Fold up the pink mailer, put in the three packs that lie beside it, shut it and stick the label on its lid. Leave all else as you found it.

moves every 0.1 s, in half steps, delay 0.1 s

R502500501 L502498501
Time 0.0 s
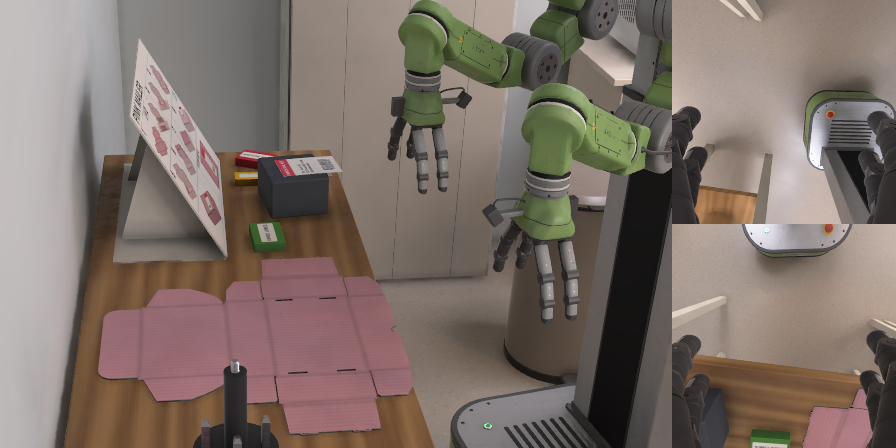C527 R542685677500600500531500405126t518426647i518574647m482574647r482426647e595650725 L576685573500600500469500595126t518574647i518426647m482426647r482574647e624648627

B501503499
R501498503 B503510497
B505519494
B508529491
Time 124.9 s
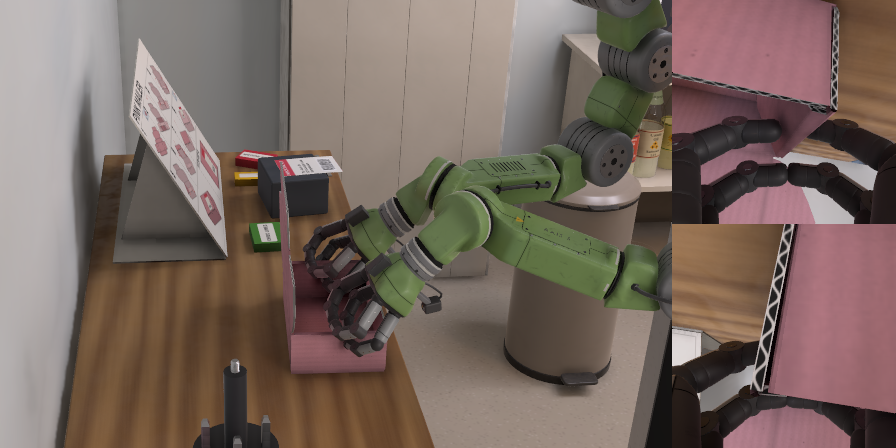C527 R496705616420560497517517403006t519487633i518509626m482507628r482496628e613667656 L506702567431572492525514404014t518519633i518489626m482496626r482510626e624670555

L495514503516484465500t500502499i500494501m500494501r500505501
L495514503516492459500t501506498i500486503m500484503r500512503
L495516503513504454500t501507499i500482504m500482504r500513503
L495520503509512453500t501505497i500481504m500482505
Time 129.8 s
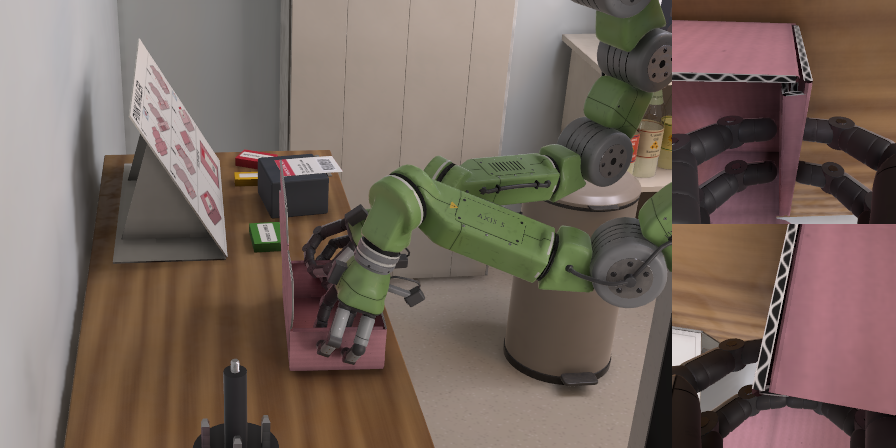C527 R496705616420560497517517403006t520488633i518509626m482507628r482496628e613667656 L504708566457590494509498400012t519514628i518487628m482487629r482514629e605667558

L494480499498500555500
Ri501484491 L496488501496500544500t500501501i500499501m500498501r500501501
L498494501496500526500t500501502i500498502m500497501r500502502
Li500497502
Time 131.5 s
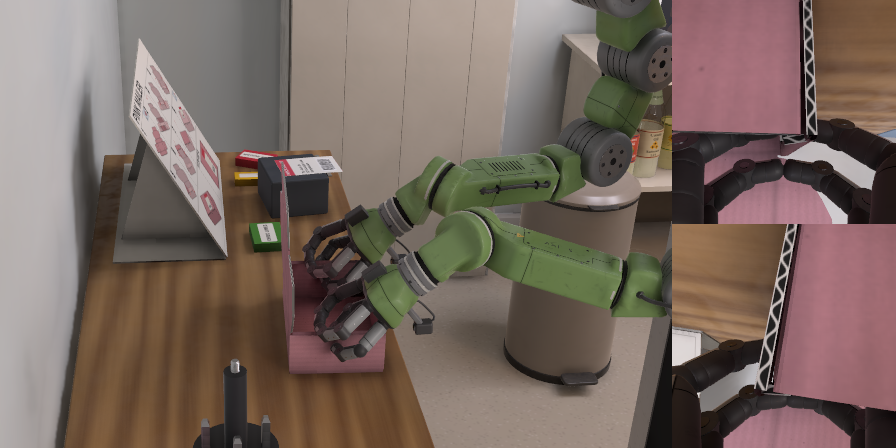C527 R496705616420561497517517403006t520488632i518509627m482507628r482496628e613667656 L501704565422562493509500400010t518515630i518490631m482493631r482507631e626671554

Ri502484491 L500514500t500494497i500509495m500506495r500494495
Rt498520484i502484491 L502520500
Ri502484491 L502524499i500506497m500507496
Ri502484491r500516487 L504528499
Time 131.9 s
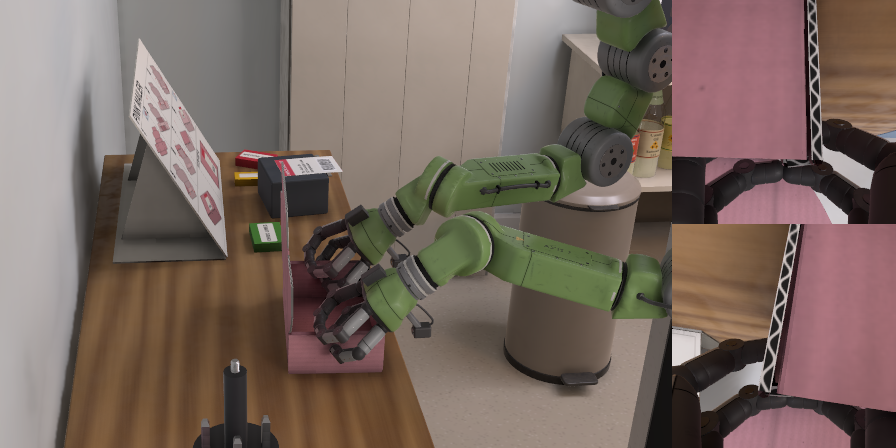C527 R496705616420560497517517403006t519488633i518509627m482507628r482496628e613667656 L501705566421561493509501400005t518513629i518492629m482493629r482506628e626671554

Ri502484491 L504530499i500506497m500506497
Ri502484491 L504532499
Ri502484491
Ri502484491 L505528497
Ri502484491 L505520497
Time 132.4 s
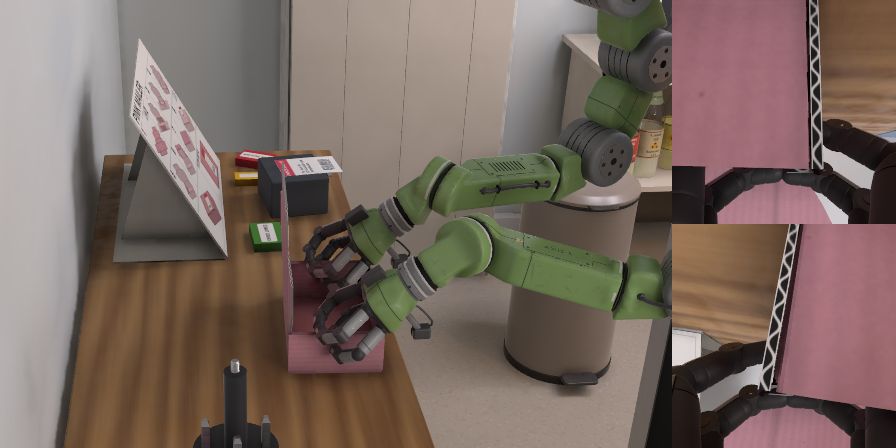C527 R496705616420561497517517403006t518487633i518510627m482507628r482497628e613667656 L501705566420560493509501400005t518513629i518492629m482493629r482506628e626672554

Ri502484491 L505512497
Ri502484491 L505506497
Ri502484491 L504504499
Rt501521482i502484491r500515488
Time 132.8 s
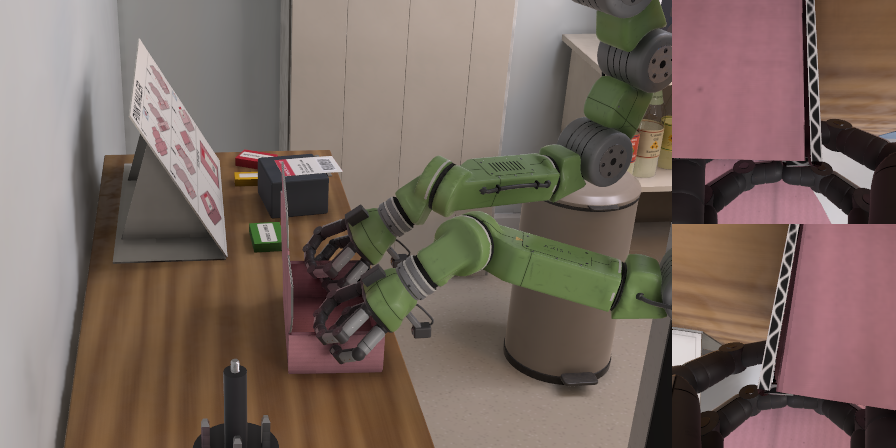C527 R496705616421561497517517403006t518487633i518510627m482507628r482497628e613667656 L501705566421561493509500400005t518513629i518492629m482493630r482506628e626672554

Ri502484491
Ri501484491r500516487
Rt499520483i502484491
R500500500t498520484i502484491 L500500500
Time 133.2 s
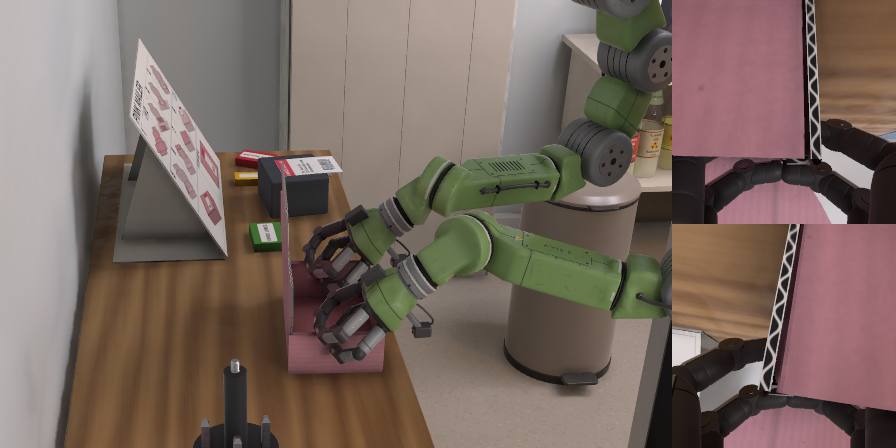C527 R496705616420560497517517403006t520488632i518510627m482507628r482497628e613667656 L501705566421561493509500400005t518513629i518492629m482493630r482505628e626671554

Ri502484491
Ri502484491
Ri502484491
Ri502484491
Ri502484491
Rr500515487
Rm500482487
Rr500514487
Rm500483487r500513487 Lm500505497r500496498
hold
Rt501520483m500484488r500512488
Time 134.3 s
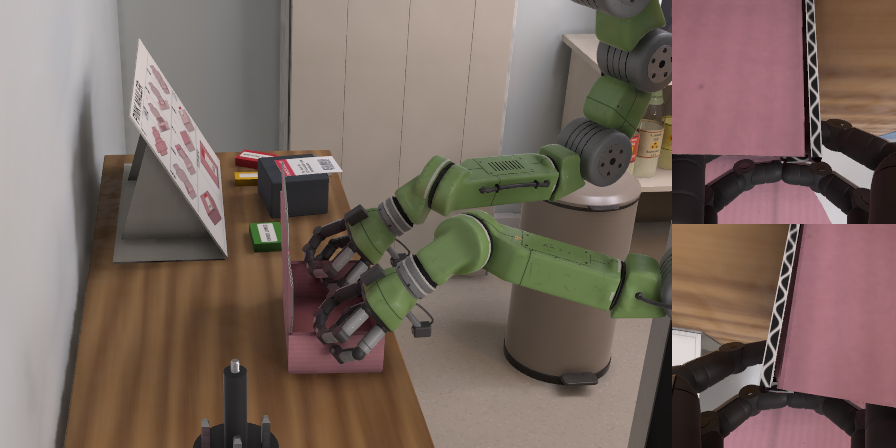C527 R496705616421561497517517403006t518488633i518510627m482507628r482497628e613667656 L501705566422562493509500400005t518513629i518492629m482493629r482505628e625671554

Rt501517487i500487494m500488491r500509491 Li500505497m500504497r500497498
Rt500507496i500495498m500497497r500501497 Lt500499499i500502499m500501499r500500499
R502498500t499499501i500500501m500505501r500495501 Lt500501500i500499500m500498500r500502500
Rt499498500i500501500m500506501r500494501 Lm500497500r500503500
Rt499498500i500502500m500506501r500493501 Lt500502500i500498500m500497500r500503500
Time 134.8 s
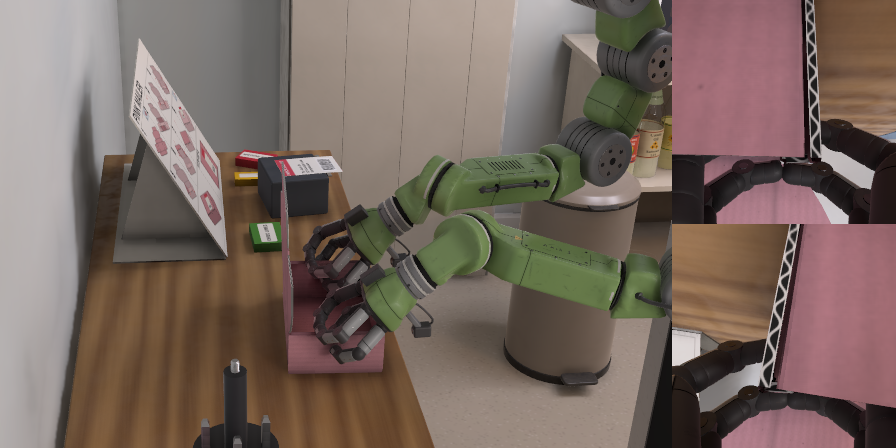C527 R496705616421561497517517403007t519486633i518509627m482509627r482496627e613666656 L501705565422562493509500400007t518514630i518491630m482492629r482506628e626671554

Rt499498499i500503500m500505500r500492501 Lt500503500i500498500m500497500r500503500
Rt499495499i500506500m500505500r500492501 L502498500t500506500i500494500m500494500r500507501
Rt500491499i500512502m500510502r500485502 Lt500510502i500488500m500487501r500517502
Rt500490499i500515503m500512503r500483503 Lt500510501i500487501m500486501r500520503
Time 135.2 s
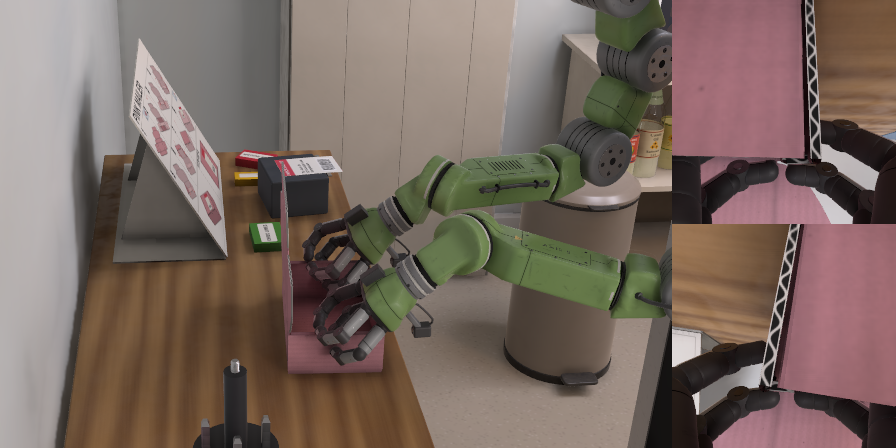C527 R496705616421561497517517403015t518482632i518514627m482516628r482487628e613667656 L501705566422562493509500400015t518518630i518487630m482487629r482511628e626671554

Ri500511503 Lt500505501i500490501r500513502
Ri500505502r500493501 Lr500505501
Rt501500499r500498500
Rr500501500 Lr500499500
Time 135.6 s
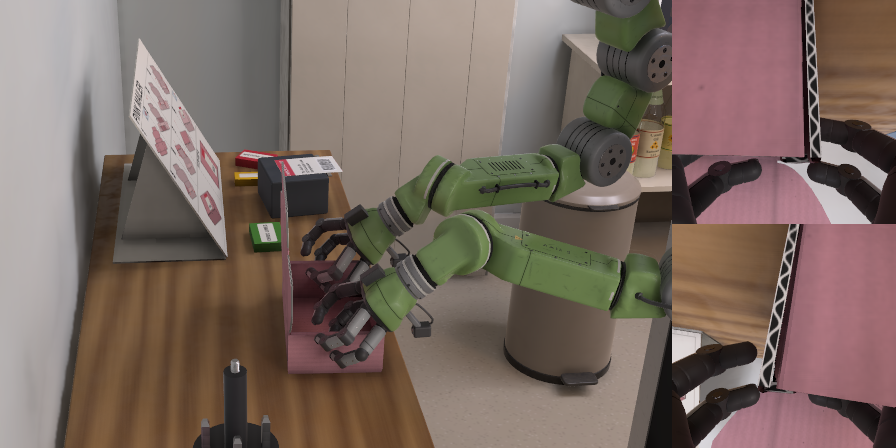C527 R496705616421561497517517403036t518474632i518526630m482526630r482473631e613667656 L501705566422562493509500400034t518525631i518476630m482475630r482526630e626671554

hold
R502500500m500499500
R501502502492504500500
R503502507482508498500r500501500 L500500498502502500500
R504496509474512496500 L500496498504502501500
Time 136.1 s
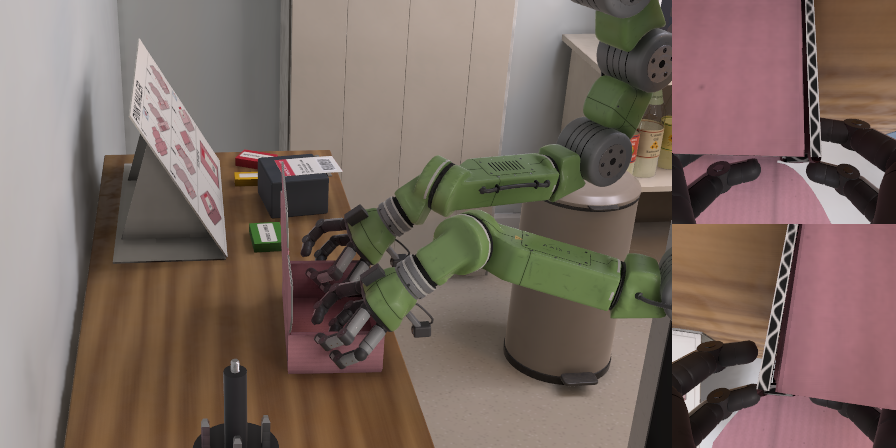C527 R496705616421561496516515402035t519475631i518525631m482526630r482474630e613667656 L501705566422562493509500400034t518525631i518475630m482475630r482525630e626671554

R503490507470512497500 L499490498506502501500
R501480504472508498500 L499480498512502501500
R501470502478504499500 L500470498516500502500
R501456502484500498500 L502456499514500501500
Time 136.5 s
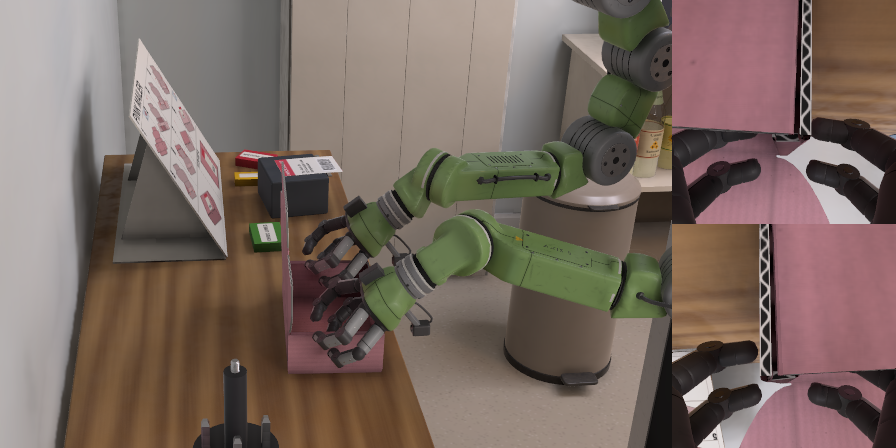C527 R496704617422561490508494401035t519475631i518525631m482526630r482474630e615666657 L500703565421562498507506400034t518525631i518475630m482475630r482525630e626671555

R501446502490500500500 L502444500510500500500
R502438500 L502438500506500501500
R503438503499500498500 L507440497502500499500
R509460514506496485500 L543462492499500487500
